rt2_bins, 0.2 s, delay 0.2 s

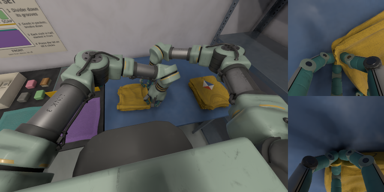R 544 -127 18, -5 24 -97, -85 50 17, 5, tips 0 -3 146, 8 9 147, -14 8 144. L 408 -124 20, 7 24 -97, 6 97 24, 5, tips 0 15 146, 8 -3 147, -7 -2 148. Base. Head -12 54. Camera 97 -17 551, 57 -12 -82, -20 -98 0

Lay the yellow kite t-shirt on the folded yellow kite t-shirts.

0 128 129 135 126 128 128 232 128 122 133 135 133 137 120 132 135 127 129 136 124 128 128 200 128 128 128 128 128 128 128 128 128 128 128 128 128 128
